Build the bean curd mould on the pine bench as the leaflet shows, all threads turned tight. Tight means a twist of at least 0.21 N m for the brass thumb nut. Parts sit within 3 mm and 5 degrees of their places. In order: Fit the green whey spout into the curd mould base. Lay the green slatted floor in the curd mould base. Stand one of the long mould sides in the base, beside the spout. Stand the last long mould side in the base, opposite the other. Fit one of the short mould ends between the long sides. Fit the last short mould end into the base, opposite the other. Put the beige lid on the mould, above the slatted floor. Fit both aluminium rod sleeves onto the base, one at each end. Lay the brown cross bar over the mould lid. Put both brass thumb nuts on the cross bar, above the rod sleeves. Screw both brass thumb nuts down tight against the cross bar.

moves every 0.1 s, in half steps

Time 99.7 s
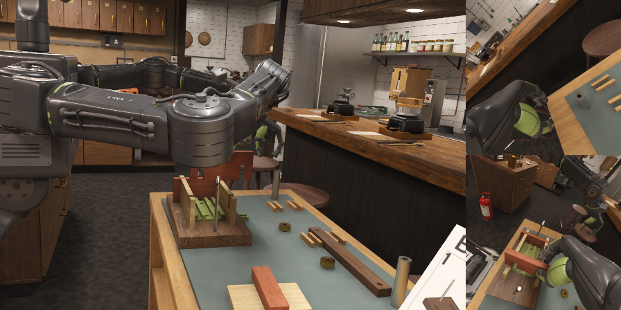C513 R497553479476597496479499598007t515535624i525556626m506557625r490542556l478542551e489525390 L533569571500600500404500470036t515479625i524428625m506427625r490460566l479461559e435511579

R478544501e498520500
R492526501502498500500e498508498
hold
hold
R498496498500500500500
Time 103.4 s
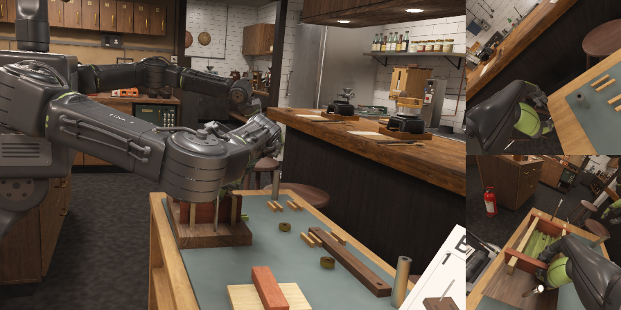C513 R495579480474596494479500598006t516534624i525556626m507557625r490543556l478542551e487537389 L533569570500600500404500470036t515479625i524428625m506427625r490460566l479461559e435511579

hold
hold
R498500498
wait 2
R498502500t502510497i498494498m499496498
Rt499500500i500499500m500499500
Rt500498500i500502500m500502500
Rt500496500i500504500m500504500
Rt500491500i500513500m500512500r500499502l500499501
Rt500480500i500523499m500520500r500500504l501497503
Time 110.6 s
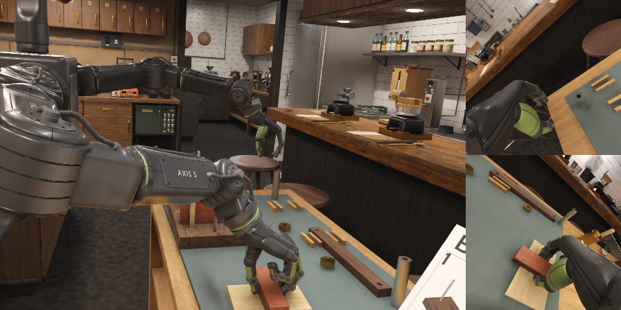C513 R523594410501600502598498519031t515523625i524570625m506570625r490540566l479539559e451527345 L533569570500600500404500470036t515479625i524428625m506427625r490460566l479461559e435512579

Rt502521494i499491498m500491497
R498488500i499490498r500500497
R498472502i499489498m499490497r500500497l501501498
R498444502t501518495l501501498e496484497
R498412502r500500497l501501498e495476495
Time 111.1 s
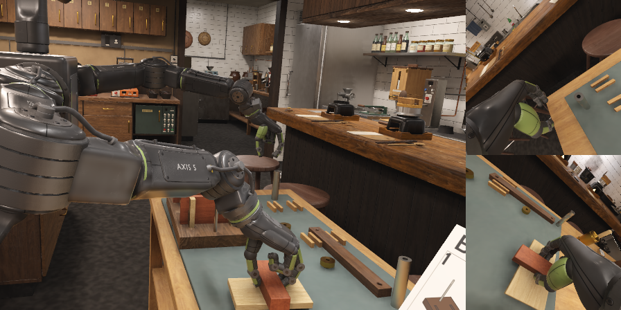C513 R522589410501600501598498519029t515525624i524569625m506569625r490540561l479540555e450525345 L533569570500600500404500470036t515479625i524428625m506427625r490460566l479461559e435511579

R495390507500498500500m500491497r500500497l500500498
R489386519500496502500
R483388536500486502500r500501497l500500498
R476396555500468500500
R469410574500454500500
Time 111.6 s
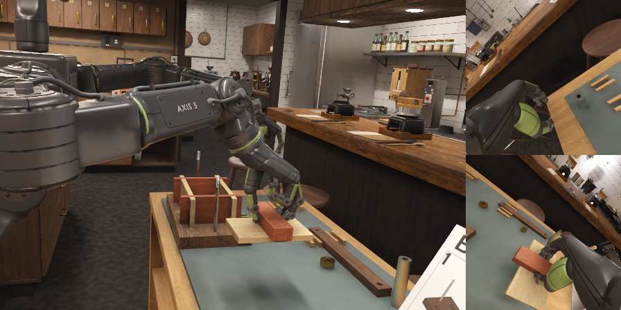C513 R519560417501600501595498531029t515525624i524569625m506569625r490541557l479541553e452521345 L533569570500600500404500470036t515479625i524428625m506427625r490460566l479461559e435511579

R463426587500448500500r500501499l500501499
R460442595500446500500
R459456601500444500500e555488540
R458468605500442500500r499501499l500500499e560486547
R456474607500440500500
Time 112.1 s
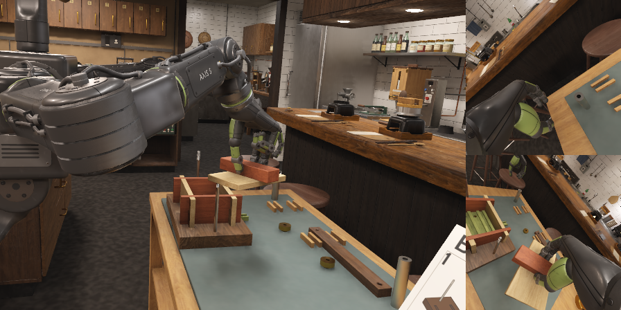C513 R509546443501600501567499574029t515525624i524569625m506569625r490542556l478542551e465518355 L533569570500600500404500470036t515479625i524428625m506427625r490460566l479461559e435511579

R456482607502442500500
R456484607502442500500
R456488607500442500500
R456488609500442500500
R456492609502444500500e554500597
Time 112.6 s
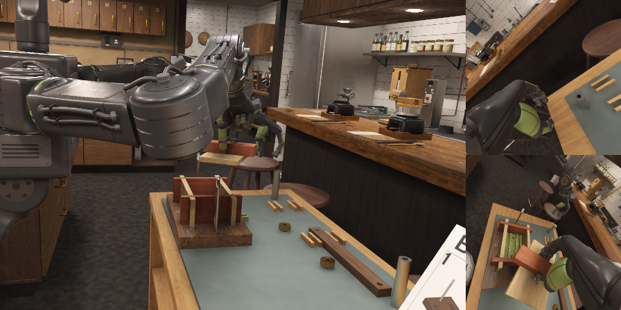C513 R497542471501600501519499598029t515525624i524569625m506569625r490542556l478541551e482517375 L533569570500600500404500470036t515479625i524428625m506427625r490460566l479461559e435511579

R456502609502446500500e548504602
R459528597502450498500e537516594
R466562580502454498500
R476584553500466500500
R488588528500484500500
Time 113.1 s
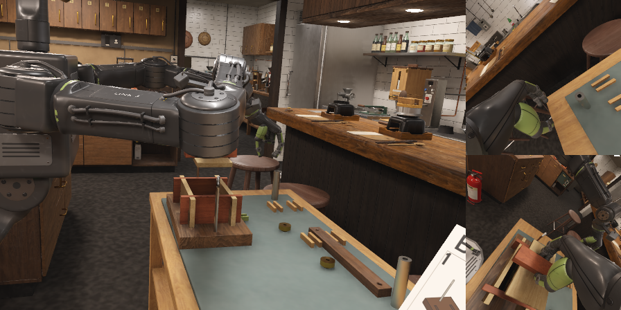C513 R488554495501600501476499597029t515525624i524569625m506569625r490542556l478541551e491523398 L533569571500600500404500471036t515479625i524428625m506427625r490460566l479461559e435511579

R494574511
R496550501
R496526497
hold
hold
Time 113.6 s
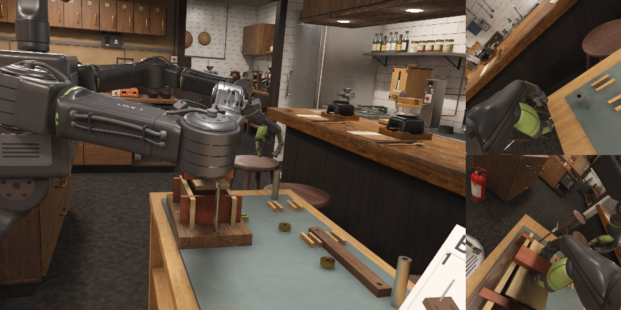C513 R487566497501600501474499597029t515525624i524569625m506569625r490542556l478541551e491530399 L533569570500600500404500471036t515479625i524428625m506427625r490460566l479461559e435511579

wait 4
R499496496
hold
hold
R498498498
hold
hold
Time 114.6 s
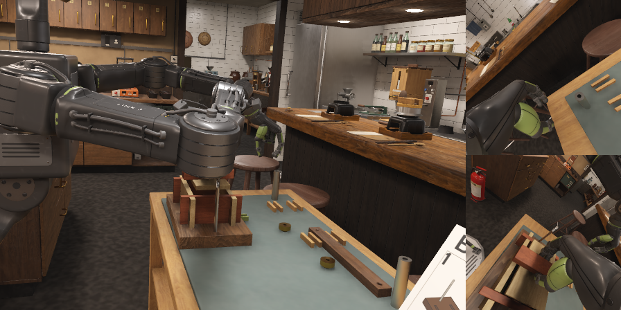C513 R487566497501600501474499597029t515525624i524569625m506569625r490542556l478541551e490530398 L533569571500600500404500471036t515479625i524428625m506427625r490460566l479461559e435511579

R496500497502500502500
R496504497
R496506497504500503500
R496506497
R496506497
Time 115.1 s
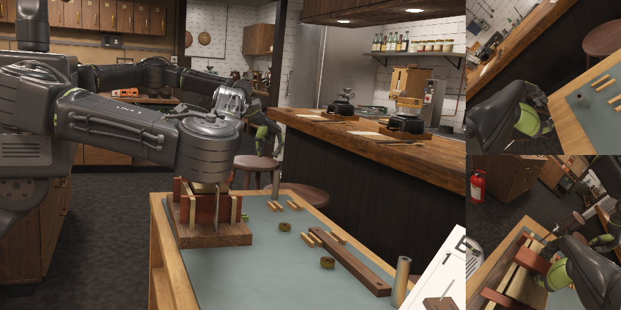C513 R487568496499600503474497597029t515525624i524569625m506569625r490542556l478541551e490532397 L533569570500600500404500471036t515479625i524428625m506427625r490460566l479461559e435511579

R496506497
R496506499
R498506500
R498508500
R498508498
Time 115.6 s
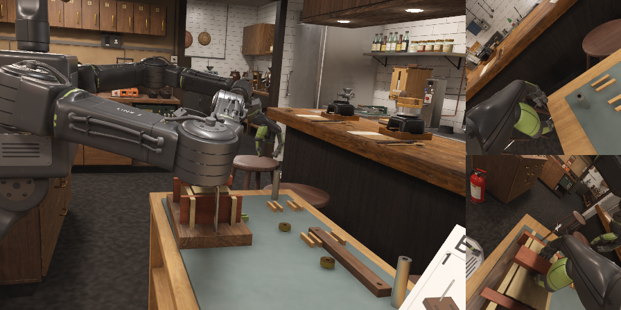C513 R487571497499600503474497597029t515525624i524569625m506569625r490542556l478541551e490533397 L533569571500600500404500470036t515479625i524428625m506427625r490460566l479461559e435511579

R498508498
R498506498
hold
hold
R498500498t502514497i499492498m500494499r500501500 L502498486
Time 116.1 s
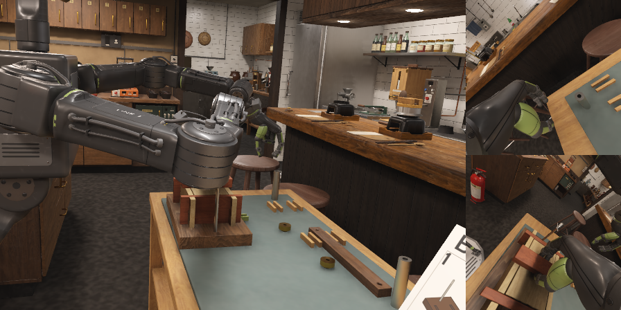C513 R487572497499600503474497597029t515525624i524569625m506569625r490542556l478541551e490534397 L533569570500600500404500470036t515479625i524428625m506427625r490460566l479461559e435511579

R498496498t501505499i500497499m500498499 L509496469500502500500
R498482498t500499500i500501500m500501500r500499500e503486505 L516496444500504500500
R501462494t500497500i500503500m500503500r500499500e504476501 L523496427500504500500
R517438480500506500500t500495500i500505500m500505500e502468488 L523500425500504500500
R536426461500516500500t500494500i500507500m500506500r500499504l501499504e496464469 L520504436500504498500
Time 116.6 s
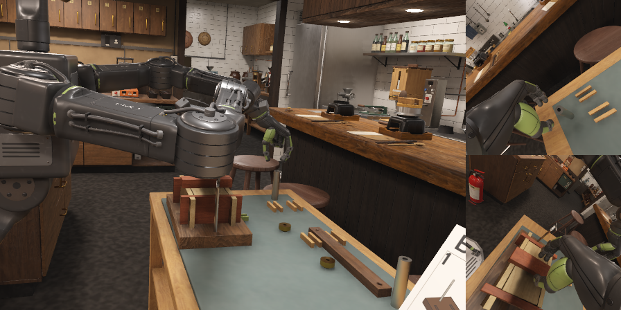C513 R489563494499600503477497597037t515521624i524573625m506574625r490542556l478541551e490530396 L539569555500600500404500474036t515479625i524428625m506427625r490460566l479461559e441511572

R563450441500530500500i500504500m500503500l500499503e488474448 L510512463
R582484423500542502500m500501500r500499507l501498506e478492432 L502516486
R591504417500548502500l500499503e474496431 L498512500500500500500
R592510415498552500500r500499503l500500503
R591510417498554500500r500500502l500500502
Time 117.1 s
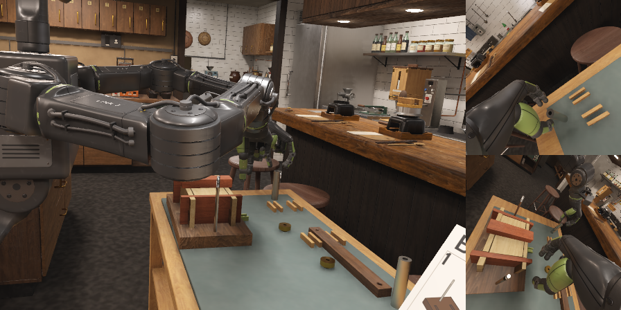C513 R513560473499600503519497598044t515517624i524576625m506576625r490540564l478540557e484526379 L540572552501600500403501474036t515479625i524428625m506427625r490460566l479461559e443513570

R591510417498554500500r500500502l501499502
R591512417498556500500r500500502l501500502
R591510417498558500500l501500501
R591510418498558498500
R591510418498558498500e492490487
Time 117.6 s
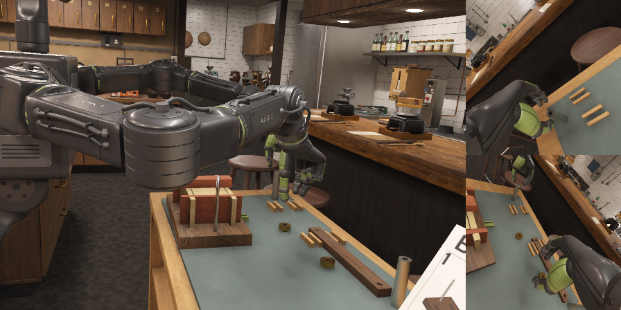C513 R538564451500600503566498575044t515517624i524576625m506576625r490540566l479539559e478526369 L540572552501600500403501474036t515479625i524428625m506427625r490460566l479461559e443512570

R591508417498558500500e497494495
R593506417498558500500e501500504
R593508419498556498500e512498516
R591510420498554498500
R591508420498552500500
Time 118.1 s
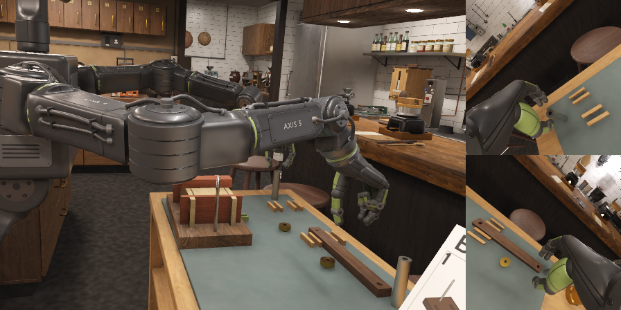C513 R564566428501600503595499532044t515517624i524576625m506576625r490540566l479539559e479525371 L540572552501600500403501474036t515479625i524428625m506427625r490460566l479461559e443513570

R588506422498548500500
R581508429498542498500
R567510441498534498500
R540516465498520498500
R516520488498510498500
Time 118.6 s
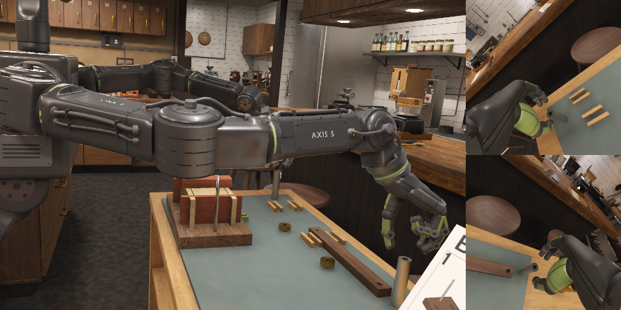C513 R582571413501600502600499502044t515517624i524576625m506576625r490540566l479539559e485526381 L540572552501600500403501474036t515479625i524428625m506427625r490460566l479461559e443512570

R502514502
hold
hold
hold
hold
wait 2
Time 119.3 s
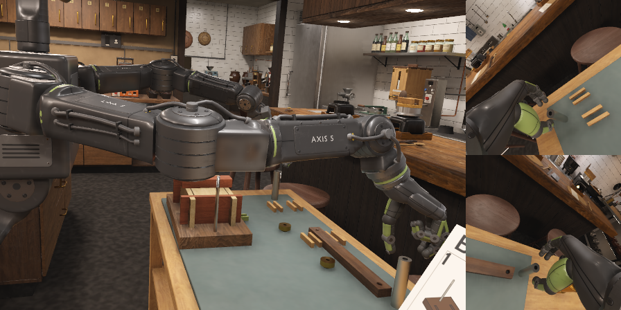C513 R582572413502600502600498501044t515517624i524576625m506576625r490540566l479539559e485527382 L540572552501600500403501474036t515479625i524428625m506427625r490460566l479461559e443512570

R495496503 L497498504
R493496505
hold
hold
hold
R498504502t500501500i500499500 L496506501
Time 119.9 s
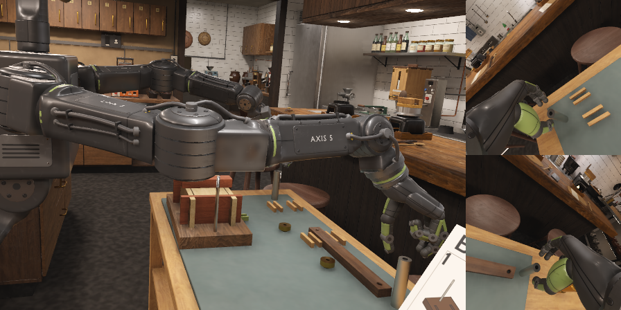C513 R582572413502600502600498501044t515517624i524576625m506576625r490540566l479539559e485527381 L540572552501600500403501474036t515479625i524428625m506427625r490460566l479461559e443512570

R500512502t501507499i499496499m500497499r500500499 L496514501
R500520502t500504500i500496500m500496500r500500501 L496524501
R500524502t500506500i500497500m500497500r500501500 L498528500
R498524502t500500501r500500501 L498528500
R496522501t500506499i500497499m500497499r500500499e501504506 L496524499
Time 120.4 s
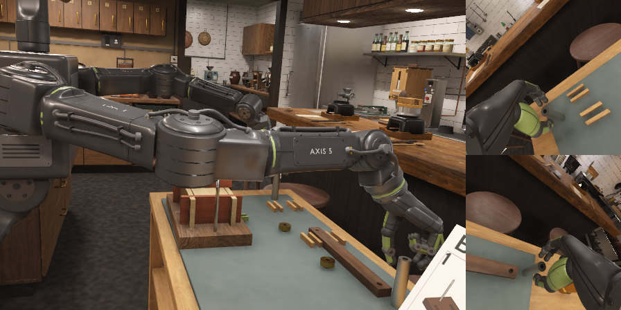C513 R582579414501600502600499501034t515523624i524572625m506572625r490540566l479539559e485529382 L540579552501600500403501474036t515479625i524428625m506427625r490460566l479461559e444516570

R496514501t500498500i500500501m500500501r500500501 L496516501
R498506500i500501500r500501500 L496510499
Rm500501501r500500501
hold
L498496502
hold
Rr500500499
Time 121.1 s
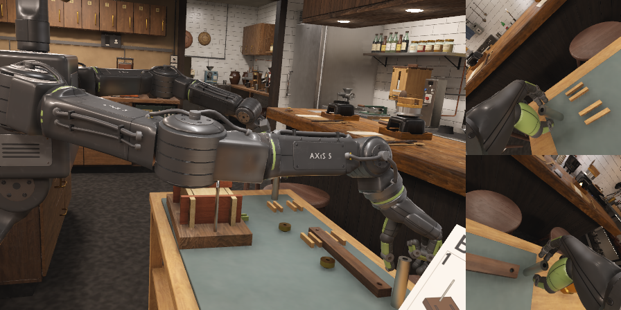C513 R583581414502600502600498501036t515521624i524573625m506572626r490540566l479539559e486529383 L540581552501600500403501474036t515479625i524428625m506427625r490460566l479461559e444517569

hold
Rt500505500i500496500m500494499 Lt500495500i500504500m500505500
hold
Ri500496500m500494500 Lt500495500i500504500m500505500
Rt500504500i500496500m500495500 Lt500495500i500504500m500505500
Rt500504500i500496500m500496500 Lt500495500i500504500m500505500
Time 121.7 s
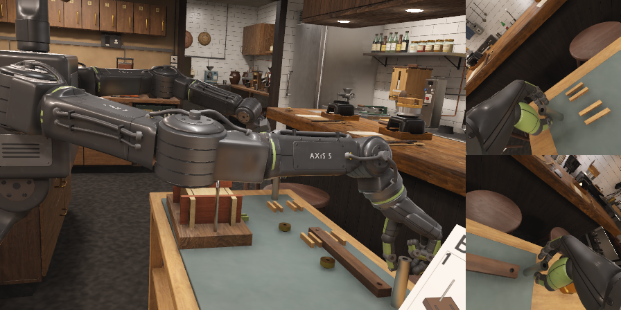C513 R583581414502600502600498501023t515527624i524567625m506564625r490540566l479539559e486529383 L540581552501600500403501474023t515472625i524433625m506434625r490460566l479461559e444517569

Ri500496500m500495500 Lt500495500i500504500m500505500
Rt500504500i500496500m500495500 Lt500495500i500504500m500505500
Rt500504500i500496500m500495500 Lt499500500i500504500m500502500
Rt500499500i500496500m500500499 Li500504500m500500499
Rt500501500i499500500m500499500 Lt500494498i500501500m500502499
